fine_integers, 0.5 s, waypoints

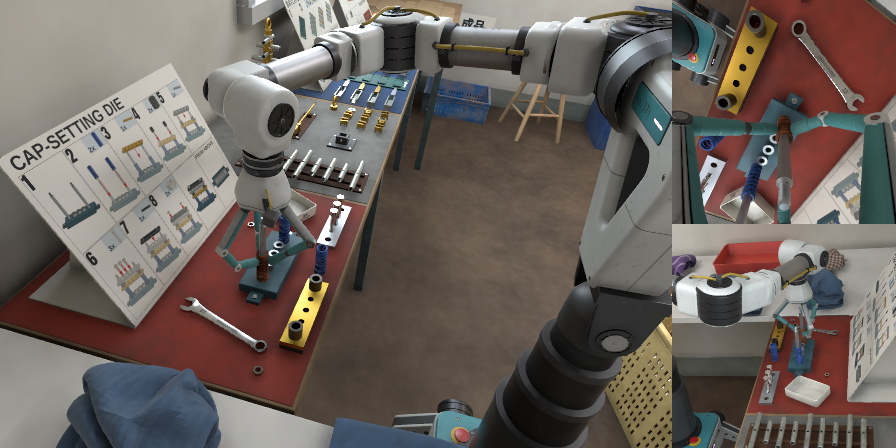R 536 16 39, 0 0 -100, 100 -2 0, 19, tips 0 -16 168, 14 8 168, -14 8 168. Base. Camera 313 574 597, 15 -79 -60, -96 -25 9
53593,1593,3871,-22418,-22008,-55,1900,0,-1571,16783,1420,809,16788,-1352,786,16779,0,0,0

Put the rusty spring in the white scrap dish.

53558,1545,5646,-22418,-22006,-52,249,0,-871,16383,620,309,16288,-652,386,16279,-2,9,0
